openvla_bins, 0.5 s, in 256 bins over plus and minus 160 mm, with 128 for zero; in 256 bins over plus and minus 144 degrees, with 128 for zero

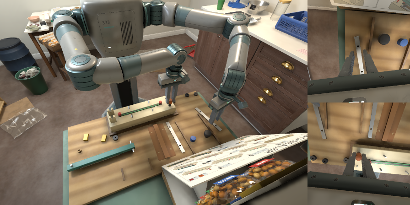R 85 -11 795, 0 68 73, -94 24 -23, 21. L 308 87 789, 0 68 73, -83 41 -38, 31. Base. Camera 688, 0 -68 -73

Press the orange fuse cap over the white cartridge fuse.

129 128 128 128 128 128 1 128 128 128 128 128 128 61 128 128 128
